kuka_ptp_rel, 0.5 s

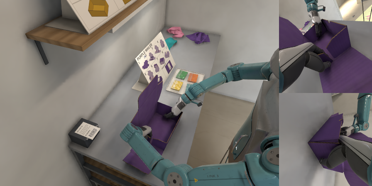R joints 48 41 -69 105 37 -37 -32, 507 -100 806, 59 -5 -81, 8 100 -1, 18, tips 15 30 123, 23 62 126, 4 63 123. L joints 56 19 -44 57 79 -78 -70, 535 126 798, -7 -1 -100, 0 100 -1, 0, tips 18 -42 122, 24 -53 124, 5 -54 124. Torso joints 297. Base. Camera 279 606 1667, 38 -62 -68, -86 -50 -2

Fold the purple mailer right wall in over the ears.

R: PTP_REL {A1 -0.75, A2 -0.78, A3 -0.58, A4 -2.53, A5 -0.32, A6 2.08, A7 -0.84}
R: GRIP(2.3)
L: PTP_REL {A1 0.22, A2 -0.24, A3 -0.01, A4 -0.69, A5 0.05, A6 -0.02, A7 -0.34}
